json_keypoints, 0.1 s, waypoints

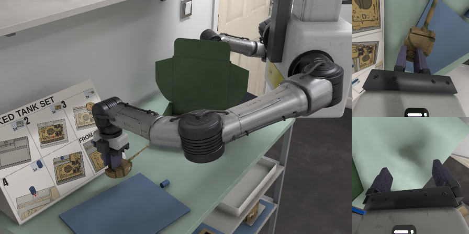R 304 -450 107, 33 0 -94, 0 -100 0, 94. L 617 178 101, 1 0 -100, -83 56 -1, 20. Base. Camera 481 1198 832, -5 -87 -49, -100 5 1
{"right": {"points": [264.7, -449.9, 220.6, 304.0, -392.9, 107.2, 304.2, -506.9, 107.3]}, "left": {"points": [616.3, 178.0, 221.4, 600.5, 189.1, 101.2, 633.7, 166.6, 101.5]}, "base": [0.0, 0.0, 0.000]}

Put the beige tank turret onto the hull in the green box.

{"right": {"points": [265.1, -450.1, 220.6, 304.1, -393.4, 107.0, 304.4, -507.4, 107.4]}, "left": {"points": [578.8, 132.8, 239.4, 569.9, 136.3, 119.4, 588.7, 129.5, 119.5]}, "base": [-0.1, 0.0, 0.000]}
